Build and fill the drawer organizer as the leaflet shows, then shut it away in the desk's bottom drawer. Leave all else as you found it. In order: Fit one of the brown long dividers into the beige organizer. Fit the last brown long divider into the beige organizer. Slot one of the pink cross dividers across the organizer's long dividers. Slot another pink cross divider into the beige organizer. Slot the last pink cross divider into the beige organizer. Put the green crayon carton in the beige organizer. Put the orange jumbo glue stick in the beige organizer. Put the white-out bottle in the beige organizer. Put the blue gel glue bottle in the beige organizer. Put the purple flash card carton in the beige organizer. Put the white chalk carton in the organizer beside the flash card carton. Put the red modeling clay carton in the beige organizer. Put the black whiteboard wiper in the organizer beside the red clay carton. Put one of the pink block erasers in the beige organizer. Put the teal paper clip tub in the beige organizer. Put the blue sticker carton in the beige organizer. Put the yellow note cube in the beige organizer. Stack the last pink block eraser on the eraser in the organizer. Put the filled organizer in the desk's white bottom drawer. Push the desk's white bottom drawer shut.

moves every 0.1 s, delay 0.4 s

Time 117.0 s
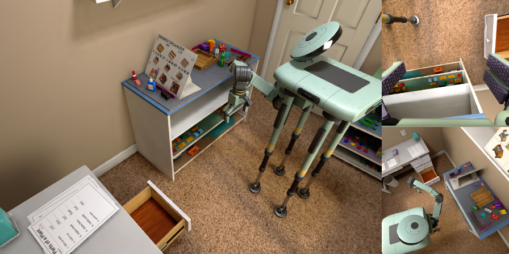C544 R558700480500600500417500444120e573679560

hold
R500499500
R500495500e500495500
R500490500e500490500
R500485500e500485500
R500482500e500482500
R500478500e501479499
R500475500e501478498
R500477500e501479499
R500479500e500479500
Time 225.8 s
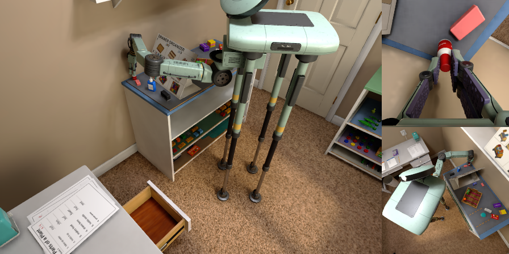C544 R402717617477597508467500406017e452656529

R501500501
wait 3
R506484494
R514467487
R522456478
R528454473
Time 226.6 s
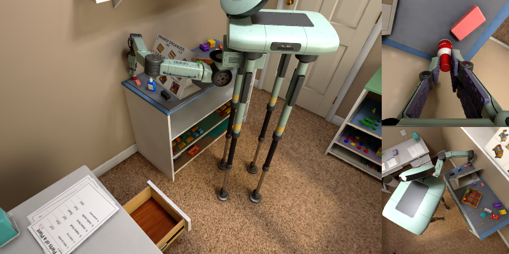C544 R402717617477597508467500406017e452656529

R530452470
R531451470
R531451470e517477471
R531452470e512491474
R531451470e512494475
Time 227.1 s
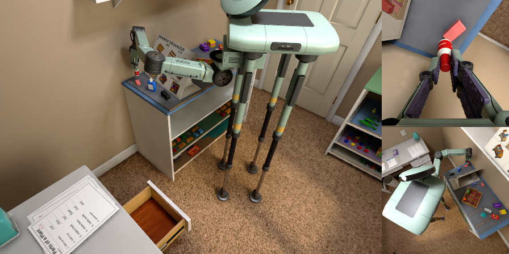C544 R412698607476597509467500406017e458644515

R530453471
R531452470
R531451470
R528456473
R525460476
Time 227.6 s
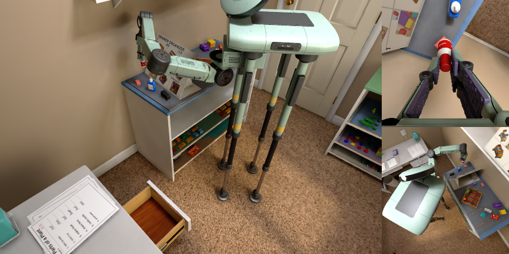C544 R428672592476597509467501406017e466636500

R518471482
R511482489
R505492495
hold
hold
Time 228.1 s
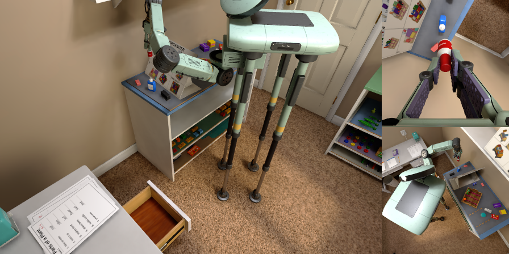C544 R443649577477597508467500406017e476627491

hold
B499499499
B496495496
B492490491
B487486487
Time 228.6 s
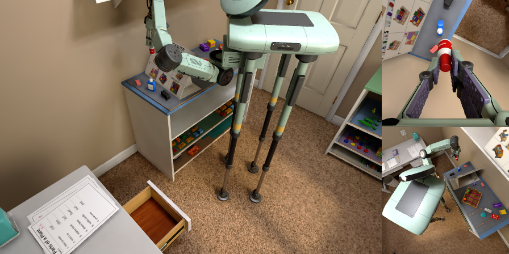C544 R445646575477597508467500406017e476627491

B482481482
B478476478
B475472475
B471469471
B468466468
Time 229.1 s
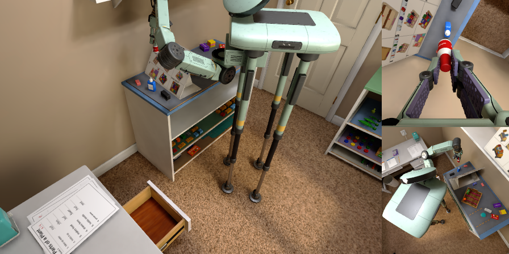C544 R453646586478597509464500407017e481627501

B465464466
B463461463
B462459462
B461458461
B460457460
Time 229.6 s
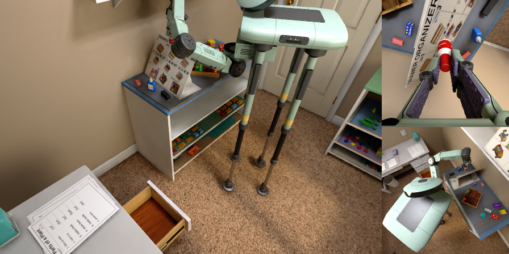C544 R481646620479597511452500412017e496627529

B459457460
B459458460
B462460462
B464462464
B466464466
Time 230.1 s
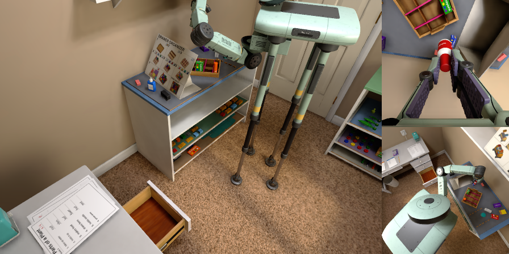C544 R516646652481597514441500419017e522627563

B468466468
B471469471
B475473475
B478476478
B483481482
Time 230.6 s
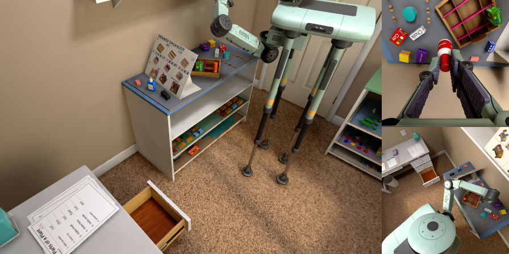C544 R559646681483597517430500428017e548627590

B487485486
B491490491
hold
hold
hold
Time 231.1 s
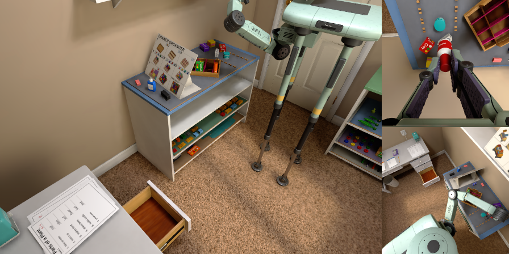C544 R579646693484597518426500433017e565627604

R499500500
hold
hold
hold
R489501497500493500500
